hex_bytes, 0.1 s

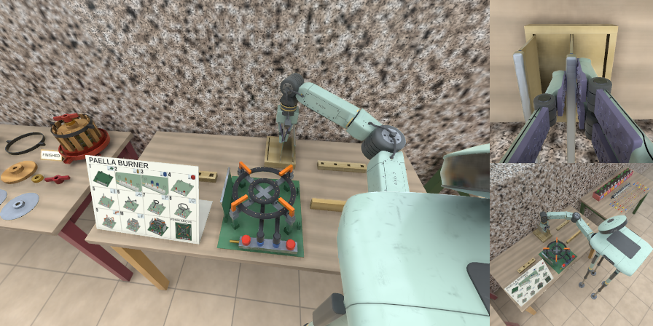R 153 625 759, -3 100 0, -99 -3 13, 10. Base. Camera 785, -2 72 70, 100 3 0

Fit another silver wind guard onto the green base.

800808728800800800FFF800800800
